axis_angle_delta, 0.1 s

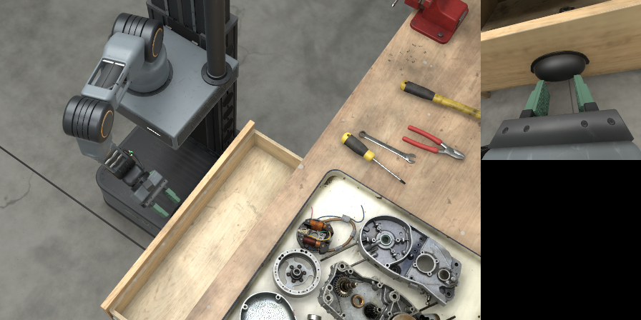R 299 253 755, 0 90 -43, 100 0 0, 44. Camera 759 801 2466, -37 -24 -90, -57 82 1

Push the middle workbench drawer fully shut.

position: 0.1 5.4 -0.2; rotation: 1.00 0.03 0.00 3.6; gripper: 4.4
